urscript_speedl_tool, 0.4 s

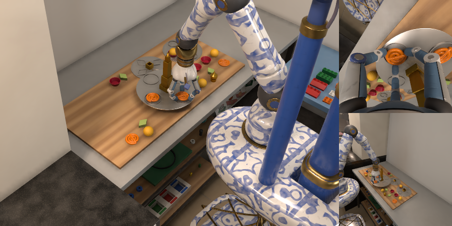R 90 1123 1229, 0 100 0, -89 0 45, 45, tips 0 -30 147, 27 15 146, -26 15 146. Base. Camera 1188, 3 71 71, 100 -4 0

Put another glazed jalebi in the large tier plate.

speedl(in_tool([0.000, 0.000, 0.000, 0.00, 0.00, 0.00]), a=5)
rq_move(170)
set_thumb([0.000, -0.018, 0.004])
set_index([0.020, 0.018, 0.006])
set_middle([-0.011, 0.009, 0.002])
set_base([0.000, 0.000, 0.000])
